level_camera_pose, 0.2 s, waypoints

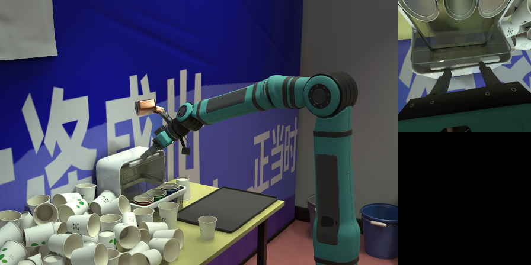R -184 516 1864, -70 67 25, -34 0 -94, 65. Camera 1462, 0 23 97, 100 0 0
R454629716430567525466500406065

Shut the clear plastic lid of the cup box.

R456630715430567525466500406065
